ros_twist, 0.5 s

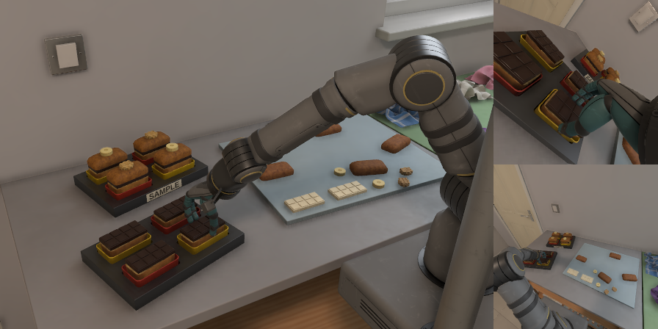R 381 374 62, 1 -1 -100, 96 29 1, 49, tips 13 8 104, 18 70 106, 4 70 106. Base. Camera -397 692 693, 76 -41 -51, -47 -88 1

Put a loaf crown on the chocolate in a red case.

twist: {linear: {x: 0.008, y: -0.016, z: 0.075}, angular: {x: 0.00, y: 0.00, z: 0.00}}
gripper: {position: 0.058}
thumb: {thumb_x: 0.000, thumb_y: -0.006, thumb_z: 0.000}
index: {index_x: 0.000, index_y: 0.008, index_z: 0.000}
middle: {middle_x: 0.000, middle_y: 0.008, middle_z: 0.000}
cmd_vel: {linear: {x: 0.000, y: 0.000}, angular: {z: 0.000}}
